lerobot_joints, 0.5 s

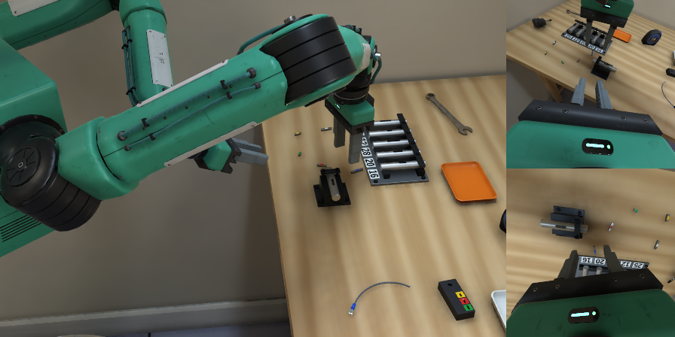R joints -57 146 39 91 121 -62 54, 643 -283 72, 0 1 -100, 30 95 1, 50. L joints 103 -14 -105 109 40 -91 -65, 467 -224 113, 82 -23 -52, -27 -96 0, 21. Torso joints 562. Camera -173 -1036 872, 49 63 -61, 77 -64 -4
{"right_j1.pos": -56.5, "right_j2.pos": 145.8, "right_j3.pos": 38.5, "right_j4.pos": 90.6, "right_j5.pos": 120.7, "right_j6.pos": -62.0, "right_j7.pos": 53.7, "right_grip.pos": 45, "left_j1.pos": 102.5, "left_j2.pos": -13.5, "left_j3.pos": -104.8, "left_j4.pos": 108.9, "left_j5.pos": 40.1, "left_j6.pos": -90.7, "left_j7.pos": -65.2, "left_grip.pos": 19, "t1.pos": 562.5}

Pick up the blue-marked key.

{"right_j1.pos": -61.2, "right_j2.pos": 146.3, "right_j3.pos": 39.8, "right_j4.pos": 88.5, "right_j5.pos": 117.9, "right_j6.pos": -60.0, "right_j7.pos": 54.4, "right_grip.pos": 15, "left_j1.pos": 102.5, "left_j2.pos": -13.5, "left_j3.pos": -104.8, "left_j4.pos": 108.8, "left_j5.pos": 40.0, "left_j6.pos": -90.6, "left_j7.pos": -65.2, "left_grip.pos": 19, "t1.pos": 563.1}
